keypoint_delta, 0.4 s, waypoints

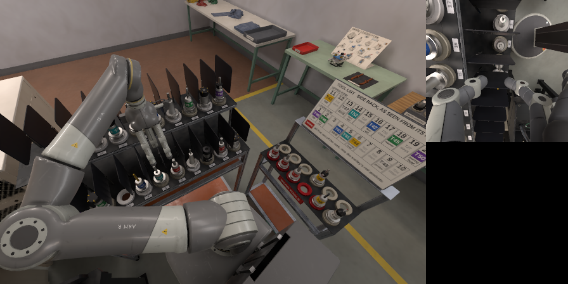R -247 536 439, -1 100 0, 49 0 -87, 34, tips 0 -32 175, 30 122 159, 0 25 177, -30 123 158. Base. Head -40 52. Camera 1842, 0 79 62, 100 0 0

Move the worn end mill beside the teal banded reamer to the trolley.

R545575512513499483493499517t500507499i500500500m500491498r500498501 B500500500
